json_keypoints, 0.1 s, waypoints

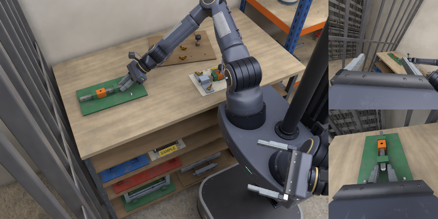R 448 -545 30, 83 -4 -56, -5 -100 -1, 24. L 285 163 312, 69 -72 -7, -68 -68 29, 110. Base. Camera 635 415 1003, -24 -59 -77, -90 42 -4
{"right": {"points": [348.9, -540.5, 97.8, 449.1, -523.5, 30.3, 446.9, -567.0, 30.1]}, "left": {"points": [202.5, 249.8, 320.3, 241.2, 119.3, 330.9, 329.2, 207.1, 292.6]}, "base": [0.0, 0.0, 0.000]}

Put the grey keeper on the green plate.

{"right": {"points": [346.1, -541.5, 112.9, 446.0, -525.6, 44.8, 443.7, -569.0, 45.1]}, "left": {"points": [202.4, 249.8, 320.2, 241.1, 119.4, 330.9, 329.0, 207.1, 292.6]}, "base": [-0.2, -0.1, 0.001]}
